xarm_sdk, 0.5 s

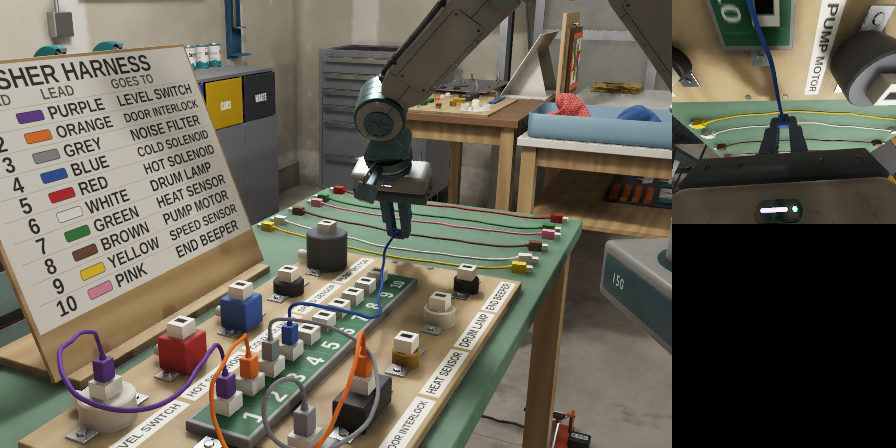R 476 -193 68, -20 -39 -90, 89 -45 0, 13. Base. Camera 672 871 417, -9 -95 -30, -100 9 0
arm.set_servo_cartesian([476.0, -192.9, 68.4, -179.7, 26.0, 63.6])
arm.set_gripper_position(100)
base.move(0.0, 0.0, 0.0)

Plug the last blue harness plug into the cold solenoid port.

arm.set_servo_cartesian([538.5, -139.7, 124.4, -180.4, 7.2, 62.2])
arm.set_gripper_position(0)
base.move(0.1, 0.0, 0.0)
